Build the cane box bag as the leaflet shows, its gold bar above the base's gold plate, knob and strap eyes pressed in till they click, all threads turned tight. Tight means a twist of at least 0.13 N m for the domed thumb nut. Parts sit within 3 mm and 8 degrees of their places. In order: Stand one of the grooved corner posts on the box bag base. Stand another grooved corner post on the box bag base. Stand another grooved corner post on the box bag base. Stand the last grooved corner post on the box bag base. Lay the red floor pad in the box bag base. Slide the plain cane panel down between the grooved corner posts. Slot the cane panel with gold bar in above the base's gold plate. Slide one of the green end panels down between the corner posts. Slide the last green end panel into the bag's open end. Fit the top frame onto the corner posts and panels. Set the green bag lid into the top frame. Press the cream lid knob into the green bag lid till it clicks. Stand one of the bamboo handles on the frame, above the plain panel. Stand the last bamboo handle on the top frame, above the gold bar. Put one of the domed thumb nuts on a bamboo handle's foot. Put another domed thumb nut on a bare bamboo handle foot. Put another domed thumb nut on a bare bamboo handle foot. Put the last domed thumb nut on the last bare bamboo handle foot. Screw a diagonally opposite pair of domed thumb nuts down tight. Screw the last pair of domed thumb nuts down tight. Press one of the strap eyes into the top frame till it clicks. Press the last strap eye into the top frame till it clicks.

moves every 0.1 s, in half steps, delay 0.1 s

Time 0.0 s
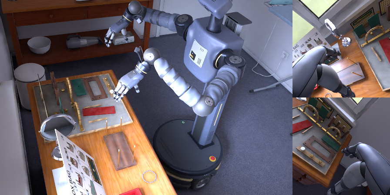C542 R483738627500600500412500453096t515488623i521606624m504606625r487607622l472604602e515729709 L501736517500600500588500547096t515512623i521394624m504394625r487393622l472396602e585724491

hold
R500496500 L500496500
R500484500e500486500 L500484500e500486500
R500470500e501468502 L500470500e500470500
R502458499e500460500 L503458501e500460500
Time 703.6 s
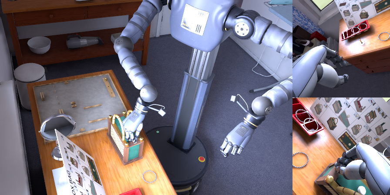C542 R514763472511599499428507431000t517545624i524553626m506550625r490543557l478542552e494702563 L605734439500600500573501568021t515471625i524435625m506435625r490460566l479461559e688657493

R498496501499506498500
R496488502498508496500
R495484504498508496500t499508497i498494498
R496488506499506498500t498504498i498496498m500498499
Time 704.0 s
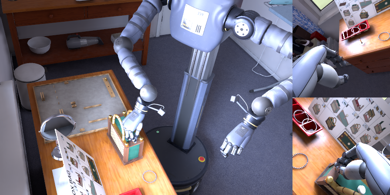C542 R513762472513599498425508434000t517545624i525553626m506550625r490543556l478542551e493702564 L605734439500600500573500568021t515471625i524435625m506435625r490460566l479461559e688657493

R498494505t498503499i498496499r500499501l500500501
R499498503r500499502l501499502
hold
Rm500499499
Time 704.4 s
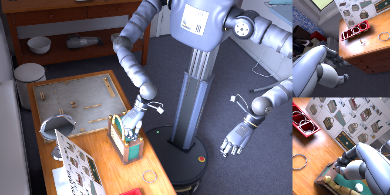C542 R513761473513599497424508436000t517545624i524553626m506550625r490542558l479541552e492702564 L605734439500600500573500568021t515471625i524435625m506435625r490460566l479461559e688657493

Rt498505498i499496498m500498499l500500501
R500500500t498504498
R501504497t498505498
R500510496501498502500t498506498
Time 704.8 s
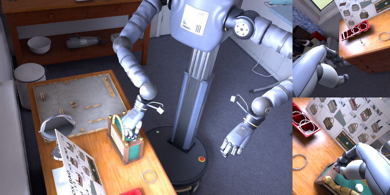C542 R513761473513599497424508436000t517545624i524553626m506550625r490542558l479541553e493702564 L605734439500600500573500568021t515471625i524435625m506435625r490460566l479461559e688657493

R500510496t498507498m500497499r500500499l500501499
R498506496498498501500t499508497i499495498m500497498r499501498
R498504496t499509497m500496498l500501499
R497504499t499510496l500500499
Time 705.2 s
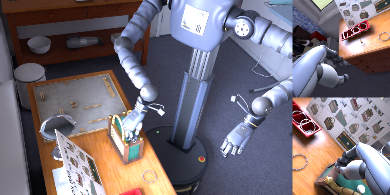C542 R513762472512599497425507435000t517545624i524553626m506551625r490543557l478541552e494702564 L605734439500600500573500568021t515471625i524435625m506435625r490460566l479461559e688657493

R498504501r500500499
R498506501m499495497
R498510501i498493497
R498510501
